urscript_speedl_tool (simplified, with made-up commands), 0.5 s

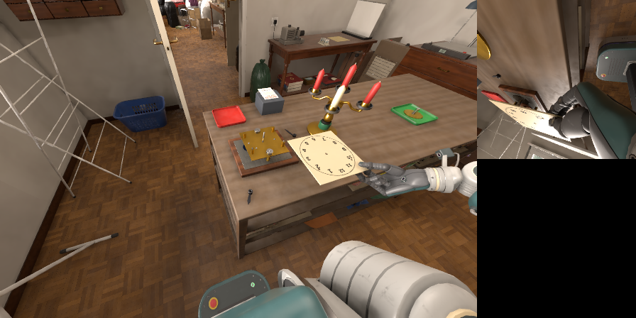R 377 393 297, -88 -13 45, -14 99 0, 0, tips 15 40 124, 24 51 126, 6 52 124, -10 44 56, -22 42 51. Base. Head -20 50. Camera 1353, 0 77 64, 100 0 0

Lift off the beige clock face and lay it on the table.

speedl(in_tool([0.086, 0.095, -0.163, -0.02, -0.02, 0.01]), a=5)
rq_move(255)
set_thumb([0.000, 0.000, 0.000])
set_index([0.000, 0.000, 0.000])
set_middle([0.000, 0.000, 0.000])
set_ring([0.000, 0.000, 0.000])
set_little([0.000, 0.000, 0.000])
set_base([0.000, 0.000, 0.000])
set_head([0.00, 0.00])
